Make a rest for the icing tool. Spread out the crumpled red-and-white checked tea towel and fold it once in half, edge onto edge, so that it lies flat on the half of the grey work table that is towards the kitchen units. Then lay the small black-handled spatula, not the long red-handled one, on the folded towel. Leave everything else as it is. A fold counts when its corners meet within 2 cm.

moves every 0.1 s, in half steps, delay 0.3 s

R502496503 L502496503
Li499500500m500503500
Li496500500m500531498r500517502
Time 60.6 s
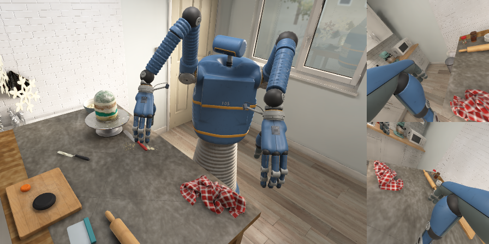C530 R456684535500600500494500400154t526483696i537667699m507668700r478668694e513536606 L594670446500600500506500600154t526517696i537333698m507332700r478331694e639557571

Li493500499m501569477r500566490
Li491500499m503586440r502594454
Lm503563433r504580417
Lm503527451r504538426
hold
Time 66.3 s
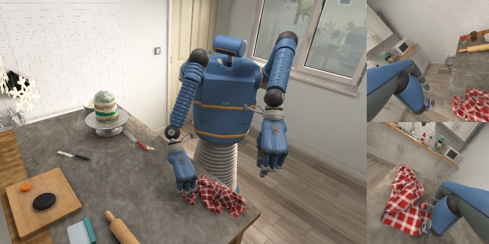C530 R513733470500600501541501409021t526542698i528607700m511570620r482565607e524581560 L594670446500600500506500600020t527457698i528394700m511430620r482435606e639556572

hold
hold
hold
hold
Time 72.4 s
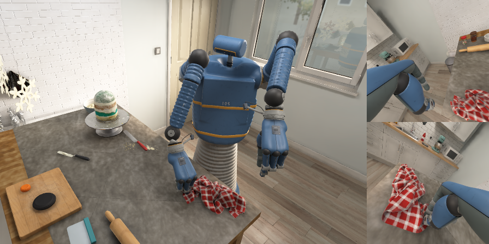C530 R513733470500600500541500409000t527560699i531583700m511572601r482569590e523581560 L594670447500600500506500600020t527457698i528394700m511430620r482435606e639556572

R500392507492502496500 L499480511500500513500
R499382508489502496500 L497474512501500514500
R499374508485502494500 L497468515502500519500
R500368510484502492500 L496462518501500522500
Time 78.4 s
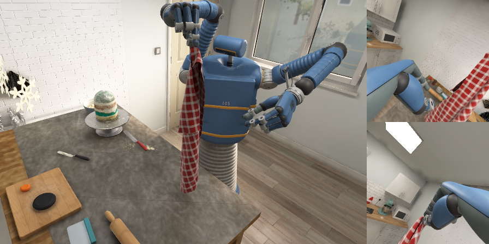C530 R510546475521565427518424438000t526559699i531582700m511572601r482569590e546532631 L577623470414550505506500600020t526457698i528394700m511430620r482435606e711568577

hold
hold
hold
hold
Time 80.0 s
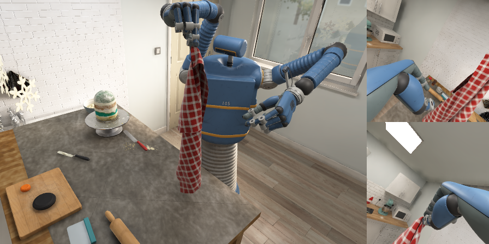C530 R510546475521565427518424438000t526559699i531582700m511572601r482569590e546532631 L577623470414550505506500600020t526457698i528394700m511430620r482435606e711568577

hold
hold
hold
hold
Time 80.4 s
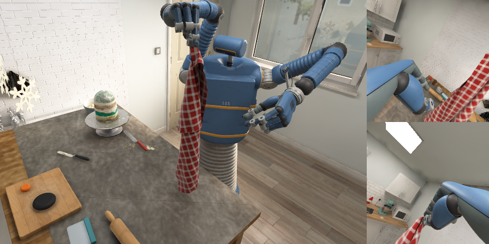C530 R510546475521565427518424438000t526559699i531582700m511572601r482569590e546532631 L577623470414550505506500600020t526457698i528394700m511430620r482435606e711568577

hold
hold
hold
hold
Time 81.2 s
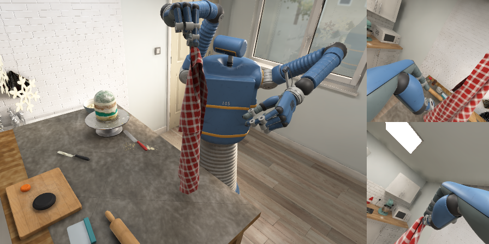C530 R510546475521565427518424438000t526559699i531582700m511572601r482569590e546532631 L577623470414550505506500600020t526457698i528394700m511430620r482435606e711568577

hold
hold
hold
hold
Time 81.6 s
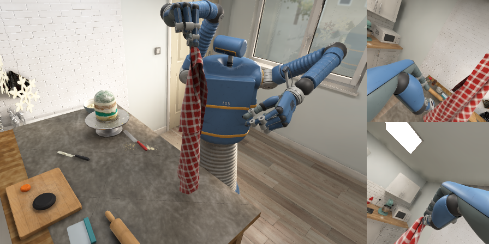C530 R510546475521565427518424438000t526559699i531582700m511572601r482569590e546532631 L577623470414550505506500600020t526457698i528394700m511430620r482435606e711568577

hold
hold
hold
hold
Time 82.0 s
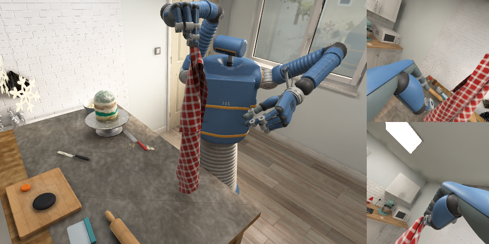C530 R510546475521565427518424438000t526559699i531582700m511572601r482569590e546532631 L577623470414550505506500600020t526457698i528394700m511430620r482435606e711568577

hold
hold
hold
hold
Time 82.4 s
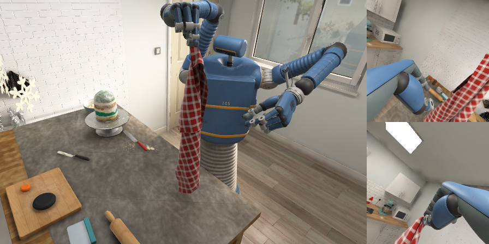C530 R510546475521565427518424438000t526559699i531582700m511572601r482569590e546532631 L577623470414550505506500600020t526457698i528394700m511430620r482435606e711568577

hold
hold
hold
hold
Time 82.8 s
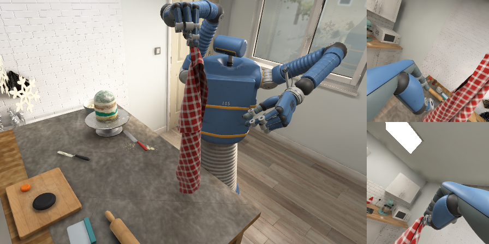C530 R510546475521565427518424438000t526559699i531582700m511572601r482569590e546532631 L577623470414550505506500600020t526457698i528394700m511430620r482435606e711568577

hold
hold
hold
hold
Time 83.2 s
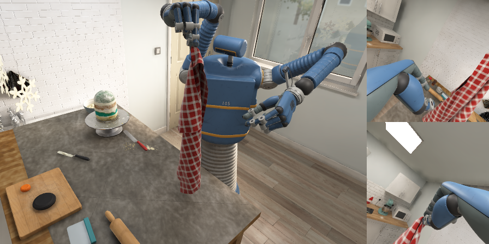C530 R510546475521565427518424438000t526559699i531582700m511572601r482569590e546532631 L577623470414550505506500600020t526457698i528394700m511430620r482435606e711568577

hold
hold
hold
hold
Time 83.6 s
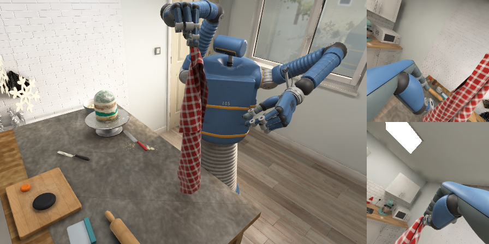C530 R510546475521565427518424438000t526559699i531582700m511572601r482569590e546532631 L577623470414550505506500600020t526457698i528394700m511430620r482435606e711568577

hold
hold
hold
hold
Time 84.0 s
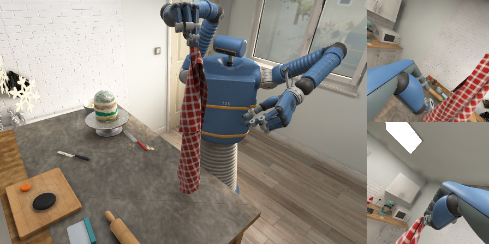C530 R510546475521565427518424438000t526559699i531582700m511572601r482569590e546532631 L577623470414550505506500600020t526457698i528394700m511430620r482435606e711568577

hold
hold
hold
R498506504 L500502503
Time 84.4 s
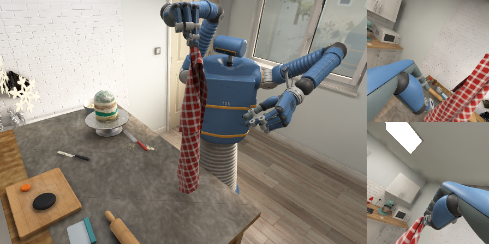C530 R510546475521565427518424438000t526559699i531582700m511572601r482569590e546532631 L577623470414550505506500600020t526457698i528394700m511430620r482435606e711568577

R498516504 L504512502
R498534504 L509526498
R500550503 L516542495
R498574501 L524558492500502500500
R498590501e489502479 L530572490500504500500
R497610502e479500479 L536586488
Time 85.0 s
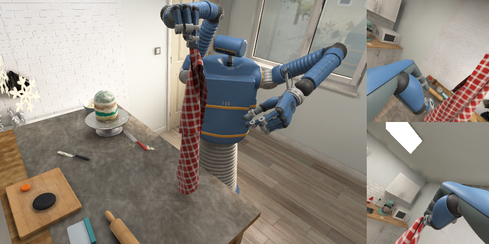C530 R510548475521564426518423438000t526559699i531582700m511572601r482569590e547533631 L577625470414550505506500600020t526457698i528394700m511430620r482435606e712569577

R498620504e461492482 L539596485498506501500
R499628506e453492478 L542602486
R499628506e456496469 L543604484500504500500
R505624504e449496466 L542602486501504502500
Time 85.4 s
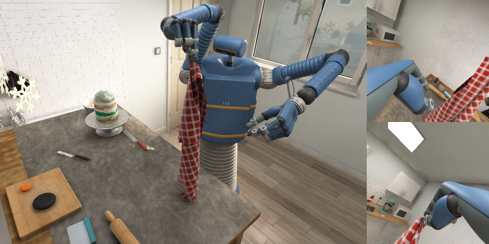C530 R510562475521564426518423439000t526559699i531582700m511572601r482569590e547533630 L582636468414550507508500600020t526457698i528394700m511430620r482435606e716578573

R516616501e461502459 L537600486501504502500
R532604498e472504461 L531596488
R548592496e474504467 L528588491500502500500
R566576494e470500478 L524582495500502500500
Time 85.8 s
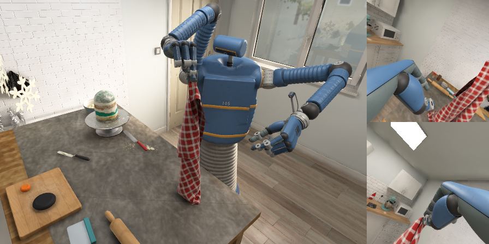C530 R511583475521563426518423439000t526559699i531582700m511572601r482569590e541532629 L589652465414550509511500599020t526457698i528394700m511430620r482435606e724594569

R581564493e463496485 L518576497
R594550491e457496490 L513570497
R603544489e469500486 L509566498
R609540487e473502481 L509566498500500500500
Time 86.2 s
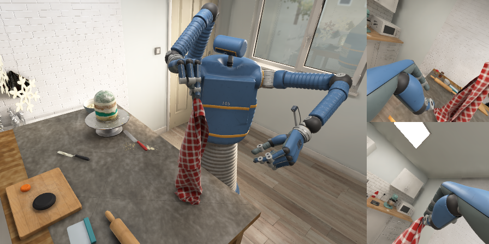C530 R518599474521564426518423439000t526559699i531582700m511572601r482569590e537531626 L594668463414550511513500599020t526457698i528394700m511430620r482435606e728609566

R611538488e471504472 L509564498
R607536488e469504466 L509562498
R597532491e484510462 L506556498
R581526493e492512460 L503546500
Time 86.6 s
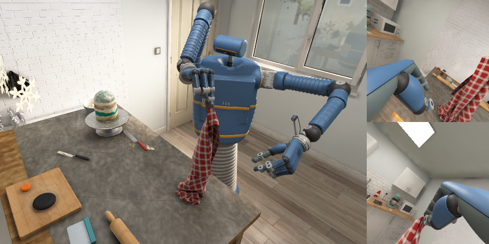C530 R534607472521564426518423438000t526559699i531582700m511572601r482569590e533530626 L596680462414550512514500599020t526457698i528394700m511430620r482435606e730619565

R565522496e492512460 L503538500500500500500
R548514496e484510462 L503524500
R532508498e479508466 L501516502
R516502501
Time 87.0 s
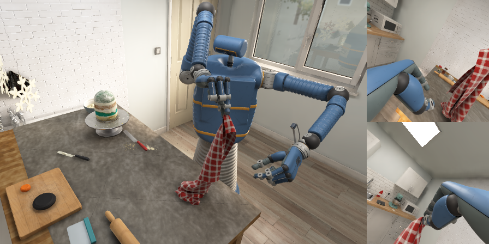C530 R550614469520565426518424438000t526559699i531582700m511572601r482569590e532531624 L598690461414550512514500599020t526457698i528394700m511430620r482435606e730628564

L498502504499500498500
R500496503499498498500
hold
hold
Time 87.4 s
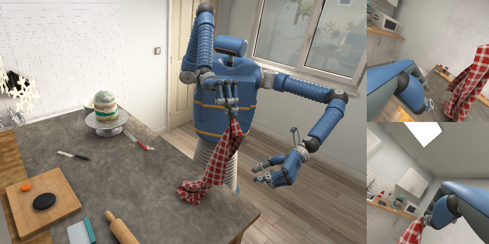C530 R557616468520565426518424438000t526559699i531582700m511572601r482569590e530531622 L599694461414550512514500599020t526457698i528394700m511430620r482435606e731632564

hold
hold
hold
hold
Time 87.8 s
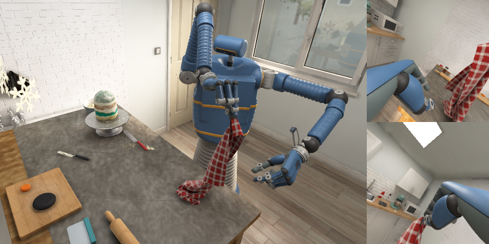C530 R558616468521564426518423438000t526559699i531582700m511572601r482569590e529531621 L599694461414550512514500599020t526457698i528394700m511430620r482435606e731632564

hold
hold
hold
hold
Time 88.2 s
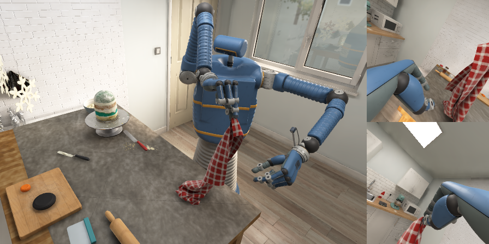C530 R558616468521564426518423438000t526559699i531582700m511572601r482569590e529531621 L599694461414550512514500599020t526457698i528394700m511430620r482435606e731632564

L487496500
L474498495
L451500485
L429502476
R495498504 L414502467
L406500466
L405500465
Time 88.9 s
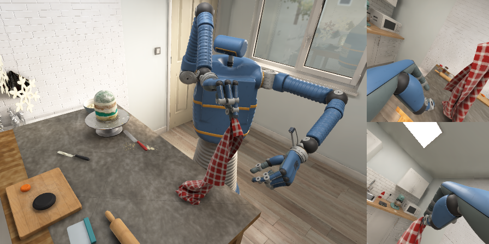C530 R558616468521564426518423438000t526559699i531582700m511572601r482569590e529531621 L596694460414550513514500599020t526457698i528394700m511430620r482435606e728632562

L404500468498496501500
L408502469
L412502474
L421504483
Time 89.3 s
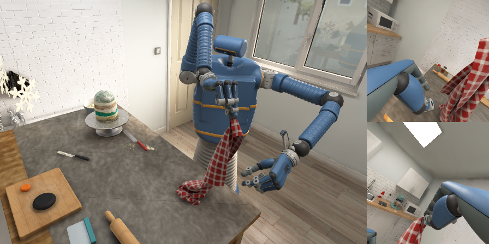C530 R557616468521564426518423438000t526559699i531582700m511572601r482569590e530531621 L582695454414550514515500599020t526457698i528394700m511430620r482435606e717632553

L431506492
L441508502
L448506507
L450506511
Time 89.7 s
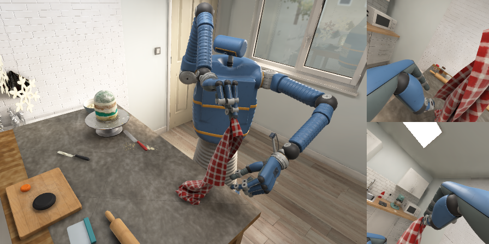C530 R557616468521564426518423438000t526559699i531582700m511572601r482569590e530531621 L567696449414549513515500599020t526457698i528394700m511430620r482435606e705633547

R500496503 L452506509
L460506508
L472502506
L485500504
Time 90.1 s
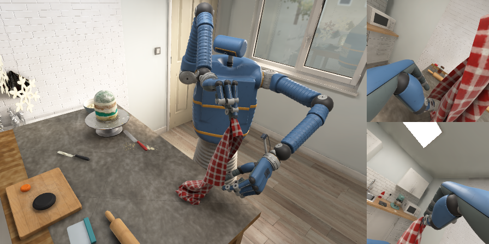C530 R557616468521564426518423438000t526559699i531582700m511572601r482569590e530531622 L558698449414549512514500599020t526457698i528394700m511430620r482435606e698632544

hold
hold
R498496504 L498496504t500495500i500505500
Lt500494500
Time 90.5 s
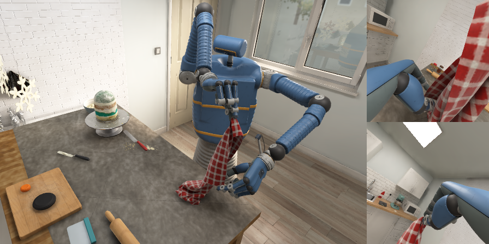C530 R557616468521564426518423438000t526559699i531582700m511572601r482569590e530531621 L553699450414549512514500599020t526457698i528394700m511430620r482435606e694632542

Lt500494500i501506500
Lt500495500i501506500
Lt500495500i501506500
Lt499495500i500506500
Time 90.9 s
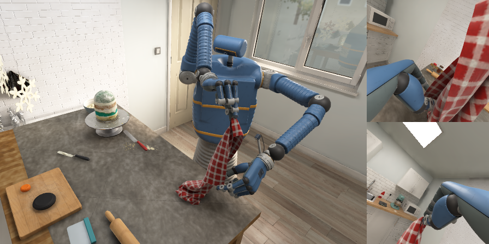C530 R558616468521564426518423438000t526559699i531582700m511572601r482569590e530531621 L553699450414549512513500599016t527455698i528396700m511430620r482435606e694632542

Lt499495500i500506500
Lt500495500i501506500
Lt500495500i501506500
Lt500495500i501506500
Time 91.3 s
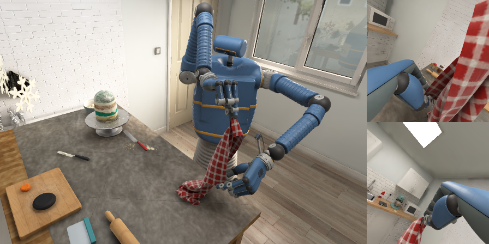C530 R557616468521564426518423438000t526559699i531582700m511572601r482569590e530531621 L553699450414549512513500599005t527447698i529404700m511430620r482435606e694632542

Lt500495500i500506500
Lt500495500i500505500
Lt500495500i501506499
Lt500493499
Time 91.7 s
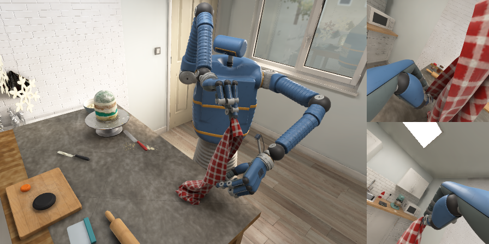C530 R557616468521564426518423438000t526559699i531582700m511572601r482569590e530531621 L553699450414549512513500599000t526442698i530410701m511430620r482435606e694632542

Lt500496499
Lt501488496i502513496m500500497r500500498
Lt502479493i504522492m500501495r500500495
Lt503472490i505528489m500501495
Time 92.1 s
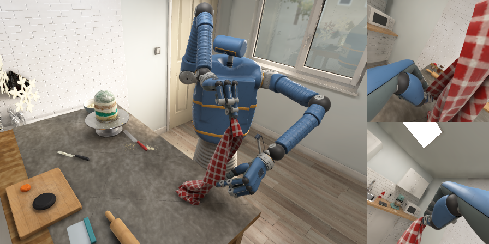C530 R557616468521564426518423438000t526559699i531582700m511572601r482569590e530531621 L553699450414549512513500599000t526439699i530414701m511430620r482435606e694632542

Lt502473490m500500495r500500495
Li502528489m500500495r500500495
Lt498473490m500500495
Lm500500495r500499496
Lm500500495r500499496
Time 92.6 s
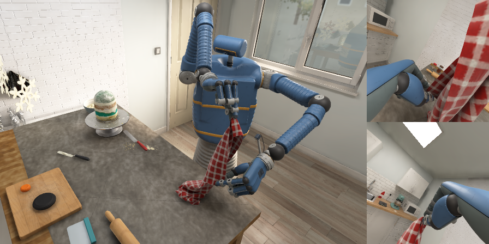C530 R557616468521564426518423438000t526559699i531582700m511572601r482569590e530531621 L553699450414549512513500599000t531438699i538415701m511431614r482435601e694632542

Lm500500495r500499496
Lm500500495r500499496
Lm500499496r500499497
Lm500498497r500498497
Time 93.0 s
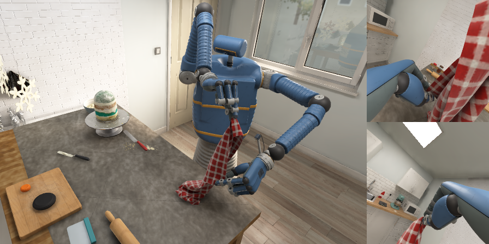C530 R557616468521564426518423438000t526559699i531582700m511572601r482569590e530531621 L553699450414549512513500599000t532439699i539416701m511430608r482434595e694632542

Lr500498498
R498496504
R489494506502500499500 L498488504499500498500
R476490508502500496500 L498476507496498495500
